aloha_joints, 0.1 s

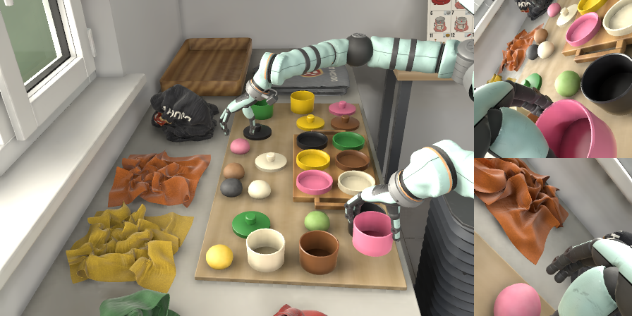R joints 103 42 -71 62 87 -78 70, 748 -123 77, 0 0 -100, 100 0 0, 56, tips 13 5 105, 20 74 106, 5 74 105. L joints 91 117 -71 134 116 -50 20, 445 299 107, 0 0 -100, -82 57 0, 73, tips 13 5 105, 20 -81 105, 5 -80 105. Torso joints 119. Base. Camera 603 987 690, 12 -84 -53, -99 -11 -5
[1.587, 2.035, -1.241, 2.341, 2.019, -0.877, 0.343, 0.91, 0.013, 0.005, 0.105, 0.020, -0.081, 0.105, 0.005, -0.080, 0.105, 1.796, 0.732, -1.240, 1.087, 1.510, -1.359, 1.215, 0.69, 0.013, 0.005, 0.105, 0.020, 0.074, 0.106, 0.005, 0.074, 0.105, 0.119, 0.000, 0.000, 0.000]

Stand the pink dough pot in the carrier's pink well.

[1.656, 1.938, -1.114, 2.320, 2.043, -1.076, 0.623, 0.73, 0.012, -0.004, 0.107, 0.019, -0.074, 0.106, 0.005, -0.075, 0.105, 1.795, 0.729, -1.240, 1.082, 1.510, -1.357, 1.212, 0.69, 0.013, 0.004, 0.105, 0.020, 0.073, 0.105, 0.005, 0.074, 0.105, 0.119, 0.000, 0.000, 0.000]
